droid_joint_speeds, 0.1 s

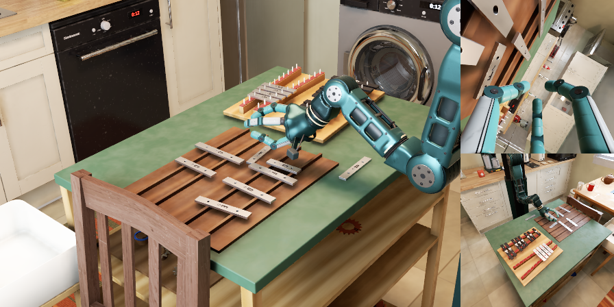R joints -20 2 120 14 -86 -15, 507 242 94, 74 64 -20, 18 10 98, 30, tips 0 -23 153, 21 12 153, -20 12 152. Torso joints 646. Base. Camera -758 879 802, 80 -36 -48, -43 -90 -5

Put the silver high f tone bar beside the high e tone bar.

[0.13, -0.04, -0.06, 0.71, 0.05, 1.49, 0.80, 0.000, 0.000, 0.000, 0.000, 0.000, 0.000, 0.000, 0.000, 0.000, 0.000, 0.000, 0.000, 0.00]
